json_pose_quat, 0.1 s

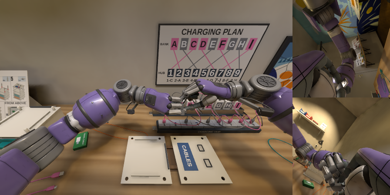R 493 -132 222, 9 69 -72, 7 71 70, 11, tips 15 29 125, 15 66 126, 6 43 74, -10 40 66. L 491 -129 213, 22 -94 -26, 91 30 -30, 4, tips 17 -33 107, 18 -59 108, 7 -45 65, -10 -43 57. Base. Head 0 33. Camera 200 0 441, 84 0 -54, 0 -100 0
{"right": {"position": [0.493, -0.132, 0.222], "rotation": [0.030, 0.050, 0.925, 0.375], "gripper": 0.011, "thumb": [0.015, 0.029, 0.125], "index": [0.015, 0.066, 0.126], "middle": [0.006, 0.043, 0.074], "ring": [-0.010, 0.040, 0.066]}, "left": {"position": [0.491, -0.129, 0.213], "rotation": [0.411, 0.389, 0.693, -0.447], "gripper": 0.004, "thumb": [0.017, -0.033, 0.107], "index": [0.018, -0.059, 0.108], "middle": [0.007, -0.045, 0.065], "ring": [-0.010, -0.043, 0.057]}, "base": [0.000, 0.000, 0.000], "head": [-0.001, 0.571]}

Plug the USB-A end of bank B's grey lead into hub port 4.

{"right": {"gripper": 0.008, "thumb": [0.015, 0.032, 0.125], "index": [0.015, 0.063, 0.126], "ring": [-0.010, 0.040, 0.067]}, "left": {"gripper": 0.000, "thumb": [0.018, -0.037, 0.105], "index": [0.019, -0.055, 0.106]}}
